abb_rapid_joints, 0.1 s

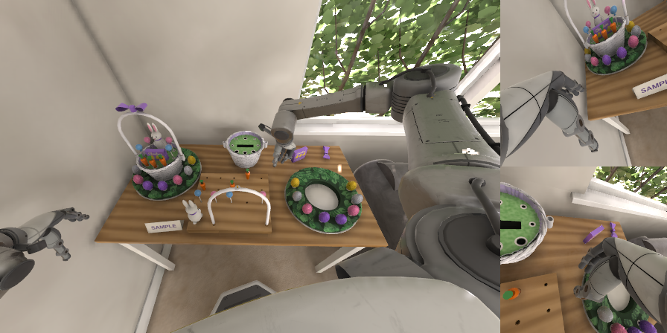R joints 77 64 -93 96 -110 71 -65, 592 -298 156, -12 26 -96, 48 -83 -28, 38, tips 14 24 134, 25 78 136, 6 77 135, -11 43 71. L joints -12 58 0 134 37 -72 35, 465 441 185, 0 0 -100, -100 0 0, 104, tips 9 10 133, 25 -112 135, 6 -113 135, -11 -113 131. Torso joints 787. Base. Head -17 49. Camera 129 -22 723, 63 -19 -75, -29 -96 0
T_ROB_R: MoveAbsJ [76.6,64.1,-93.2,95.8,-109.9,71.1,-65.1], vmax, fine, tool0;
T_ROB_R: g_MoveTo 37.7;
T_ROB_R: Set_thumb [14.1,23.6,134.1];
T_ROB_R: Set_index [25.3,77.8,135.6];
T_ROB_R: Set_middle [6.4,77.0,134.8];
T_ROB_R: Set_ring [-10.6,43.3,71.2];
T_ROB_L: MoveAbsJ [-11.7,57.7,-0.3,134.2,37.3,-71.7,35.1], vmax, fine, tool0;
T_ROB_L: g_MoveTo 103.7;
T_ROB_L: Set_thumb [8.8,9.9,133.1];
T_ROB_L: Set_index [24.9,-112.5,134.8];
T_ROB_L: Set_middle [6.5,-112.6,135.3];
T_ROB_L: Set_ring [-11.4,-113.2,131.3];
Set_torso [787.3];
Set_base [0.0,0.0,0.0];
Set_head [-17.1,48.8];

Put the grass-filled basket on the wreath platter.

T_ROB_R: MoveAbsJ [77.3,60.9,-92.7,89.0,-103.2,74.9,-54.9], vmax, fine, tool0;
T_ROB_R: g_MoveTo 37.5;
T_ROB_R: Set_thumb [14.2,23.1,134.1];
T_ROB_R: Set_index [25.3,78.0,135.6];
T_ROB_R: Set_middle [6.4,76.8,134.8];
T_ROB_R: Set_ring [-10.5,43.4,71.0];
T_ROB_L: MoveAbsJ [-11.7,57.8,-0.2,134.3,37.6,-71.8,35.1], vmax, fine, tool0;
Set_torso [785.8];
Set_base [0.0,-0.1,0.0];
Set_head [-16.9,48.8];
